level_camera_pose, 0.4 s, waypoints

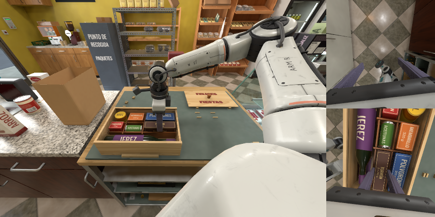R -15 389 367, 0 100 0, 1 0 100, 44. L -451 379 -273, 0 100 0, -18 0 98, 128. Base. Head -40 38. Camera 473, 0 62 79, 100 0 0
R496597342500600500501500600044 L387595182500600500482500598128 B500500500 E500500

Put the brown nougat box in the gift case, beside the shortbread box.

R496597342500600500502500600059 L387595181 E502499
